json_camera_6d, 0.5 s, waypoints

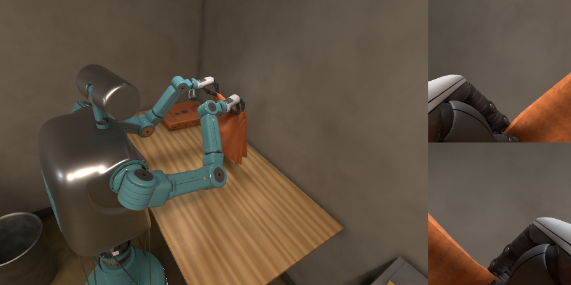R 121 -158 1178, 48 34 81, 62 -79 -3, 2, tips 11 32 124, 22 47 125, 4 51 128. L 14 -272 1316, 53 40 75, -67 73 9, 1, tips 19 -34 125, 22 -51 126, 5 -48 126. Base. Camera 1788, 10 -80 -59
{"right": {"position": [0.121, -0.158, 1.178], "rotation": [-0.627, -0.513, 0.586, 0.617, -0.787, -0.029], "gripper": 0.002, "thumb": [0.011, 0.032, 0.124], "index": [0.022, 0.047, 0.125], "middle": [0.004, 0.051, 0.128]}, "left": {"position": [0.014, -0.272, 1.316], "rotation": [0.514, 0.548, -0.660, -0.673, 0.735, 0.085], "gripper": 0.001, "thumb": [0.019, -0.034, 0.125], "index": [0.022, -0.051, 0.126], "middle": [0.005, -0.048, 0.126]}, "base": [0.000, 0.000, 0.000]}

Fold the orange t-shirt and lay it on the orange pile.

{"right": {"position": [0.122, -0.157, 1.175], "rotation": [-0.637, -0.507, 0.580, 0.611, -0.791, -0.020], "gripper": 0.000, "thumb": [0.020, 0.072, 0.105], "index": [0.017, 0.022, 0.111], "middle": [0.005, 0.035, 0.118]}, "left": {"position": [0.014, -0.271, 1.314], "rotation": [0.526, 0.545, -0.653, -0.669, 0.739, 0.079], "gripper": 0.000, "thumb": [0.020, -0.074, 0.105], "index": [0.017, -0.023, 0.111], "middle": [0.005, -0.034, 0.118]}, "base": [-0.001, -0.001, 0.002]}
